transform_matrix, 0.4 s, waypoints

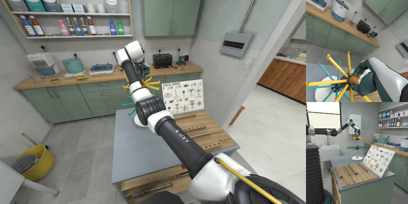R 692 -251 396, 0 0 -100, 77 -64 0, 18, tips 15 27 125, 24 60 126, 7 61 125, -10 42 58, -22 41 52. Base. Camera 72 -40 692, 72 -34 -60, -43 -90 0
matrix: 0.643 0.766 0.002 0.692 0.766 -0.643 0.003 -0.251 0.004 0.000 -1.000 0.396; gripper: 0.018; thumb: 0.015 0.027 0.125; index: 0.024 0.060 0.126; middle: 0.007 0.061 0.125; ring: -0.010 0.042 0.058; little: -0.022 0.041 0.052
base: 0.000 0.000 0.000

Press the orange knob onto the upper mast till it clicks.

matrix: 0.637 0.770 -0.017 0.695 0.771 -0.637 0.003 -0.254 -0.009 -0.015 -1.000 0.394; gripper: 0.003; thumb: 0.016 0.035 0.122; index: 0.023 0.056 0.124; middle: 0.006 0.056 0.123; ring: -0.011 0.042 0.057; little: -0.021 0.041 0.052
